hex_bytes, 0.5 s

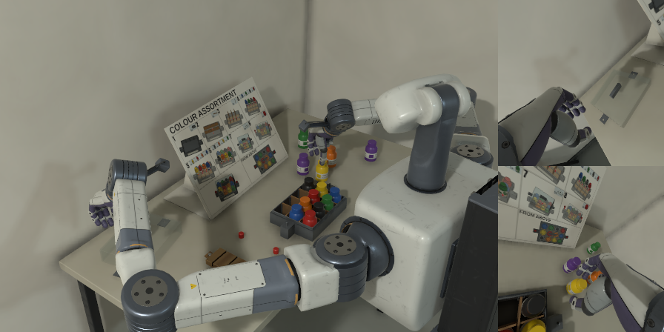R 195 942 1483, 0 100 0, -29 0 96, 43, tips 15 18 124, 24 76 126, 6 76 125, -10 41 64, -22 39 57. L -327 861 1070, 0 100 0, 68 0 -73, 30, tips 15 -24 124, 21 -69 126, 4 -69 125, -12 -70 122, -28 -72 109. Base. Camera 1833, -1 55 84, 100 2 0

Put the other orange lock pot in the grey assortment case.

482B6F81D7F580E3E28E08008008008008008008008008008017F08157FC7FF81B800800800800800800AF1800800800800800800800800800800800800800800800800800800
